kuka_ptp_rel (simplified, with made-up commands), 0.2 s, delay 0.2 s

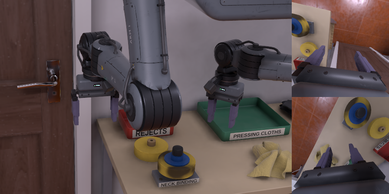R joints -16 18 -43 116 22 -92 69, 239 -93 190, 0 0 -100, 71 71 0, 54. L joints -29 -3 6 124 3 -95 -9, 266 277 219, 0 0 -100, 0 100 0, 94. Torso joints 696. Base. Camera -877 492 819, 87 -27 -42, -28 -96 5

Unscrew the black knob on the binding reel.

R: PTP_REL {A1 -0.19, A2 1.08, A3 -3.17, A4 -0.86, A5 2.10, A6 1.59, A7 4.36}
L: PTP_REL {A1 -0.11, A2 -0.03, A3 0.08, A4 0.08, A5 -0.01, A6 0.02, A7 -0.08}
